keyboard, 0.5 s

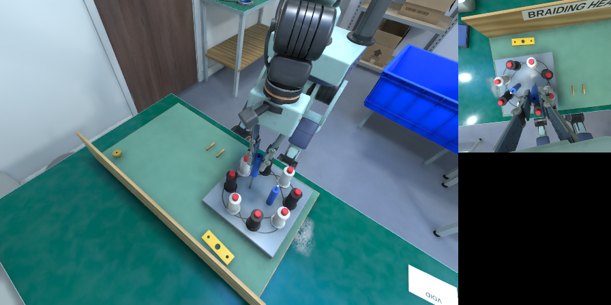R 93 403 281, -5 99 -9, -86 0 52, 18. Base. Camera 589, 5 80 60, 100 -6 0

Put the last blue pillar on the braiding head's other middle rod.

> f68 x18
